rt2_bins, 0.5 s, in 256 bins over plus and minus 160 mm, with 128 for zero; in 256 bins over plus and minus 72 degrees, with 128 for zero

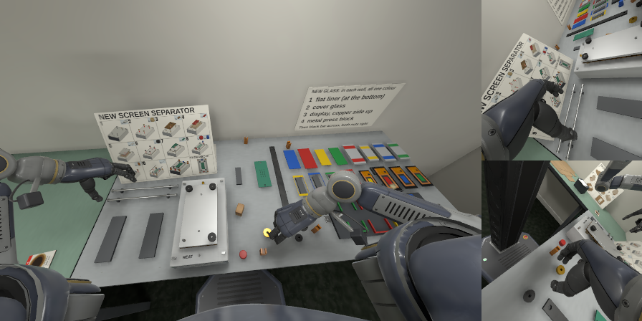R 225 -162 82, 0 1 -100, -28 96 1, 45, tips 15 17 125, 24 77 125, 7 76 126, -10 40 66, -21 39 59. L 393 359 173, 0 0 -100, -65 76 0, 86, tips 15 4 125, 23 -97 126, 7 -97 125, -10 -40 66, -22 -39 60. Base. Head -6 52. Camera 107 -7 623, 62 -6 -78, -10 -99 0

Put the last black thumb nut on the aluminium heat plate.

0 126 81 105 128 128 150 136 128 128 128 128 128 128 128 128 128 128 128 128 128 128 128 128 128 128 128 128 128 27 128 128 128 128 128 128 128 128 128 128 128 128 128 128 128 128 128 128 128 128
